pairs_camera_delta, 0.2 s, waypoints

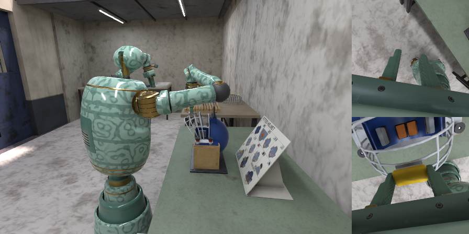R 94 -49 1175, 3 97 26, -12 26 -96, 57. L -180 -244 1548, 23 90 37, 52 21 -83, 33. Base. Camera 1327, -2 -97 -26

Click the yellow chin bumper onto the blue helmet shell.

R: position x=+0 y=+14 z=+4 rotation rx=-0.3 ry=-0.1 rz=+0.1 grip=-10 | L: position x=+1 y=+0 z=+0 | base forward=+0 left=+0 turn_left=+0.0
